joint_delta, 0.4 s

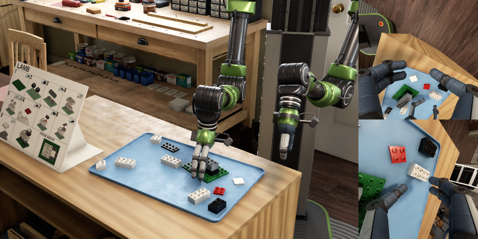R joints 8 13 100 -3 -114 -5, 612 -297 61, 62 -7 -78, 78 -3 62, 44, tips 0 -31 146, 12 30 147, -12 30 147. L joints -32 23 98 -16 -84 -159, 573 -49 134, 0 0 -100, 99 -12 0, 42, tips 0 30 130, 12 -29 131, -12 -29 131. Torso joints 619. Base. Camera 1806 -136 827, -89 -17 -43, -18 98 -1

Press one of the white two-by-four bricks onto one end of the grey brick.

R550567421797508961501t500500500i500500500m500499500 Lt500500500i500500500m500500500 B500500500
